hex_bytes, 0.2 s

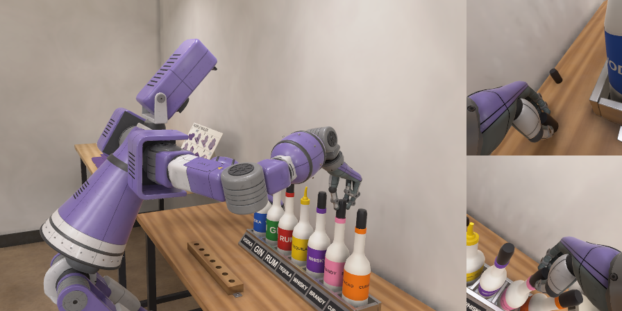R 316 396 1162, 0 100 0, 89 0 46, 18, tips 15 29 124, 24 61 125, 6 61 125, -10 43 56. L 180 664 1700, 0 100 0, -100 0 7, 20, tips 15 -27 124, 24 -62 125, 6 -62 125, -10 -40 65. Base. Camera 703, 0 22 98, 100 -2 0

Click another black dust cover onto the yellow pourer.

8037FC87B800800800F8580180D7FA800800800800800800800800800800800800800800800F528127767D07F283E7ED80083F7E88007FA7E6800800800
